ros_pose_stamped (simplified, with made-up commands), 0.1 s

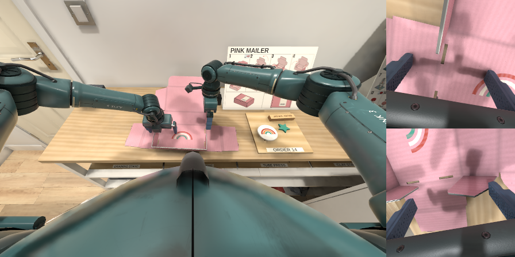R 522 -66 905, -9 0 -100, 100 -1 -9, 110. L 498 143 836, 21 -1 -98, -6 -100 0, 110. Base. Head 0 53. Camera 101 0 1372, 61 0 -79, 0 -100 0
right_pose: {position: {x: 0.5218, y: -0.0663, z: 0.9053}, orientation: {x: -0.711, y: -0.701, z: 0.031, w: 0.033}}
right_gripper: {position: 0.1100}
left_pose: {position: {x: 0.4976, y: 0.1425, z: 0.8364}, orientation: {x: 0.994, y: -0.028, z: 0.105, w: 0.004}}
left_gripper: {position: 0.1099}
base: {forward: 0.0000, left: 0.0000, turn_left: 0.000}
head: {pan: -0.002, tilt: 0.921}

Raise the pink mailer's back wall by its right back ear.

right_pose: {position: {x: 0.4938, y: -0.0641, z: 0.9021}, orientation: {x: -0.710, y: -0.701, z: 0.046, w: 0.047}}
left_pose: {position: {x: 0.4976, y: 0.1442, z: 0.8226}, orientation: {x: 0.994, y: -0.023, z: 0.103, w: 0.002}}
left_gripper: {position: 0.1100}
base: {forward: -0.0001, left: 0.0000, turn_left: 0.000}
head: {pan: -0.003, tilt: 0.920}
